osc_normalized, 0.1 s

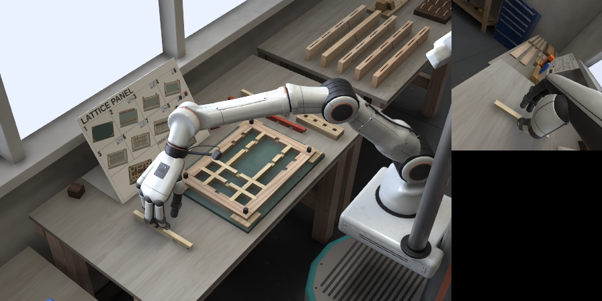R 515 605 64, -1 -2 -100, -3 100 -2, 24, tips 21 44 177, 33 89 178, 9 89 178, -14 57 94, -30 55 84. Base. Camera -312 1368 1318, 47 -58 -67, -78 -63 0

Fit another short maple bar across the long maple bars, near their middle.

[0.001, 0.008, -0.020, 0.000, 0.000, 0.000, 0.64, 0.000, 0.000, 0.000, 0.000, 0.000, 0.000, 0.000, 0.000, 0.000, 0.000, 0.000, 0.000, 0.000, 0.000, 0.000, 0.000, 0.000, 0.000]
